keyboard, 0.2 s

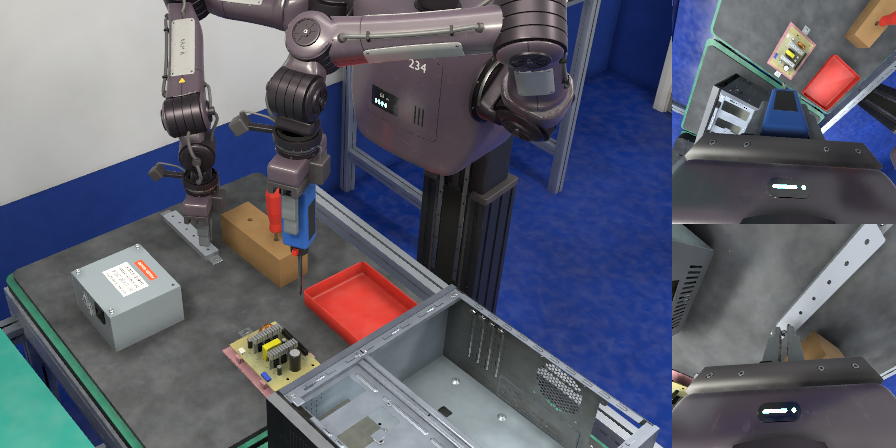R -240 1134 1431, 0 100 0, 12 0 99, 8. L -42 826 1097, 0 100 0, 37 0 93, 42. Base. Camera 1183, 1 61 79, 100 -2 0

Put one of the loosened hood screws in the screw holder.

R> f7 w7 x8 L> x10
